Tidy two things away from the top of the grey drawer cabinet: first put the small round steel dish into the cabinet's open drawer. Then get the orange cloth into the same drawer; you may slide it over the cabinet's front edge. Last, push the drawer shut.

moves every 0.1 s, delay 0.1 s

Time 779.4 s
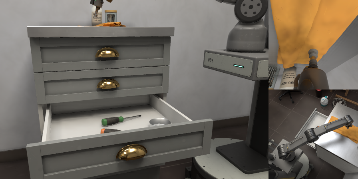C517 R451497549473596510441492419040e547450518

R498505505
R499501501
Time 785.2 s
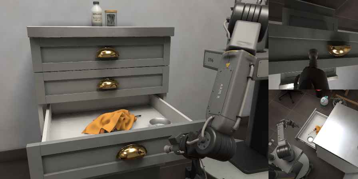C517 R528600412453550573426524437040e581504416

R500500500
hold
R499500501
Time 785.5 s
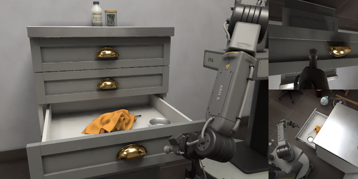C517 R528600412453550573426524437040e581504416

R498500506
R496500511
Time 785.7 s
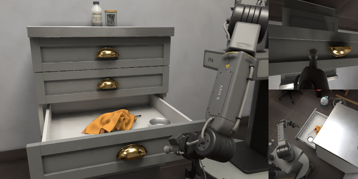C517 R528600413453550573426523437040e581503416

R495500513
R495500515
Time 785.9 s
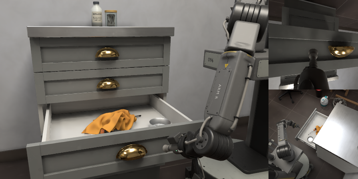C517 R527600416453550573426524437040e580502416

R494500520
R492500526
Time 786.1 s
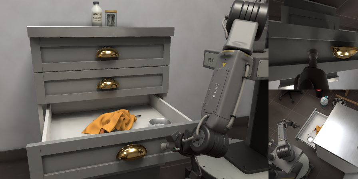C517 R526600419453550573426523436040e579500416

R489500535
R486500541
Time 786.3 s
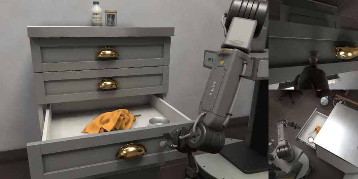C517 R524600425453550573426523436040e578498417

R485500543e487491506
R486500543e486493507
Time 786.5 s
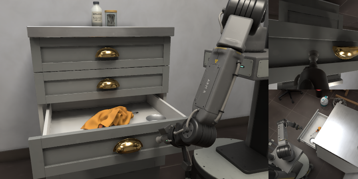C517 R521600434453550573426523437040e575496418

R486500543
R486500543
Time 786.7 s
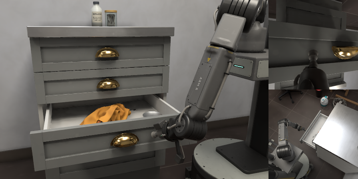C517 R518600443453550573426523437040e573495419

R486500544
R486500544
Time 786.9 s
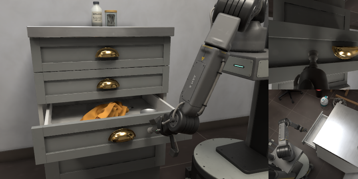C517 R515600452453550573426523437040e571495420

R486500544
R486500544
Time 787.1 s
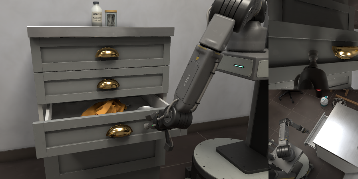C517 R512600461453550573426523437040e569496422

R486500544
R486500544e488507510
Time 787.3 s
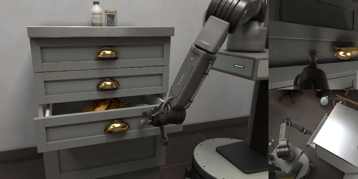C517 R509600470453550573426523437040e567497423

R486500544e489508510
R486500543e490510510
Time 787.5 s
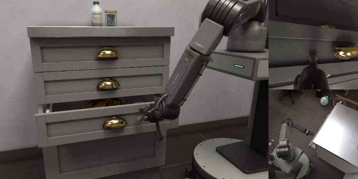C517 R505600481453550573426523437040e565499426

R487500540e491511510
R489500535e491511510
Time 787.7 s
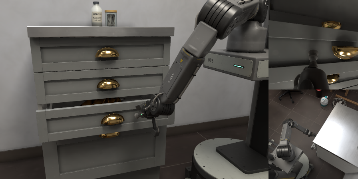C517 R503600488453550573426523437040e562501428

R491500528e494510508
R493500521e496508506
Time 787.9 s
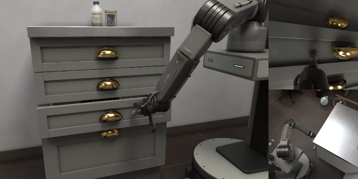C517 R500600496453550573426524437040e561503429

R495500514e496505505
R496500510
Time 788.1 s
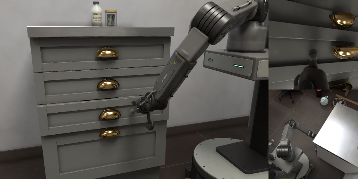C517 R499600499453550573426524437040e560504431

R497500509
R498500507
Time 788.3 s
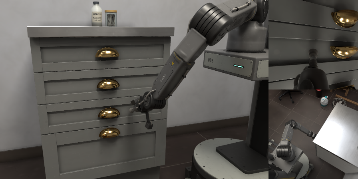C517 R498600501453550573426524437040e560505431

R499500505
hold
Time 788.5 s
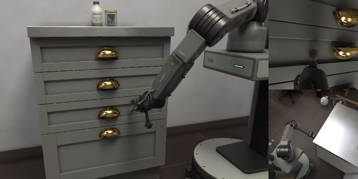C517 R498600502453550573426524437040e560505431

hold
hold
R502496492
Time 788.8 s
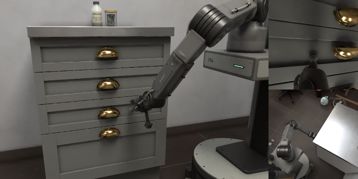C517 R498600502453550573426524437040e560505431

R506493480
R511490467
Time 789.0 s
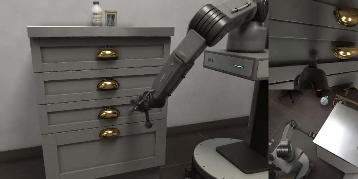C517 R499599500453550573426523437040e561503429

R514487457
R515485453e512472486
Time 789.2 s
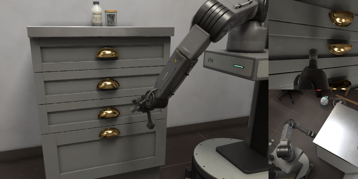C517 R502597491453550573426523437040e564497426

R515485455e509473490
R512488464
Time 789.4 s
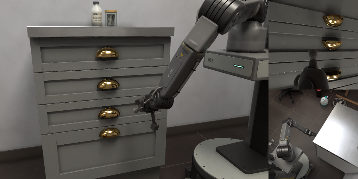C517 R505593481453550573426523436040e566491423

R508492475
R504496487
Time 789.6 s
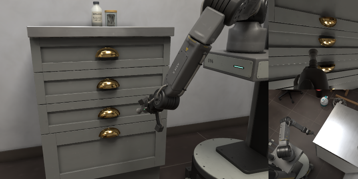C517 R508590473453550573426523437040e568488422

hold
hold
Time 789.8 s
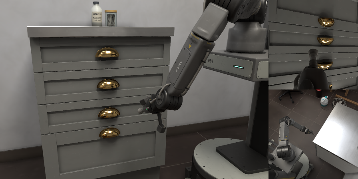C517 R508590471453550573426523437040e568487422

hold
hold
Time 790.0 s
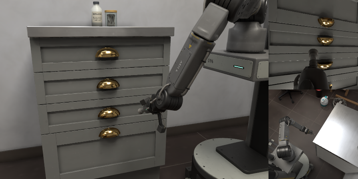C517 R508590472453550573426523437040e568487422

hold
hold
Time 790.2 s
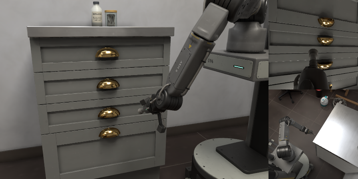C517 R508590472453550573426524437040e568487422

hold
hold
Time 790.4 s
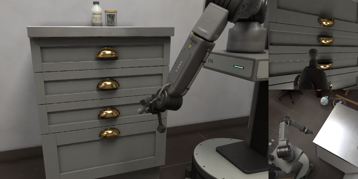C517 R508590472453550573426524437040e568487422

hold
hold
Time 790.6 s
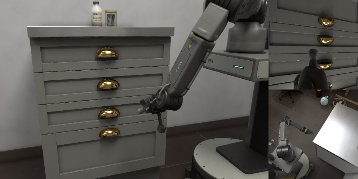C517 R508590472453550573426524437040e568487422

done
